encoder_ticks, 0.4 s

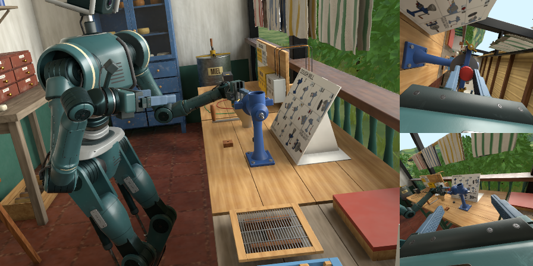R joints 4 31 45 122 -74 89 -36, 380 -324 356, 60 79 -14, 80 -60 1, 110. L joints 11 17 12 94 -84 65 20, 534 211 200, 60 -80 0, 0 0 100, 30. Torso joints 438. Base. Camera 739 -1169 560, -28 90 -33, 96 25 -11
2097,2397,2557,3433,1206,3060,1638,110,2169,2236,2179,3121,1089,2789,2271,30,438,0,0,2048

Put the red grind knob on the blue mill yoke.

2096,2397,2557,3433,1206,3060,1637,110,2181,2224,2174,3113,1071,2787,2271,19,439,0,0,2048
